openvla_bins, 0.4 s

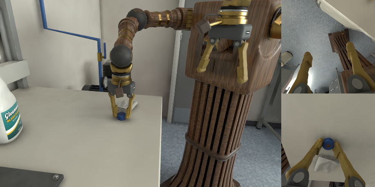R -69 72 677, -3 93 38, -97 -12 22, 29. L 210 -55 489, -3 92 38, -62 -32 72, 100. Camera 1230, 3 -92 -38

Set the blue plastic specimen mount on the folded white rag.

133 81 153 128 128 129 50 128 128 128 128 128 128 255
